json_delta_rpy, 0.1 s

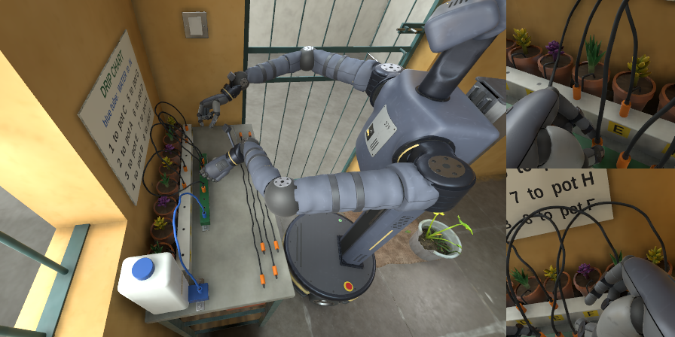R 696 -104 184, 1 76 -65, 100 -1 0, 9, tips 15 30 124, 15 63 125, 6 44 74, -10 40 66, -21 39 59. L 679 35 63, 57 -28 -78, -50 -86 -6, 0, tips 15 -36 124, 17 -58 126, 7 -45 62, -10 -43 56, -22 -42 50. Base. Camera 445 585 751, 5 -66 -75, -99 -14 6

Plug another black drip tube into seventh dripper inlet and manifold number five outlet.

{"right": {"grip": 0.10}}
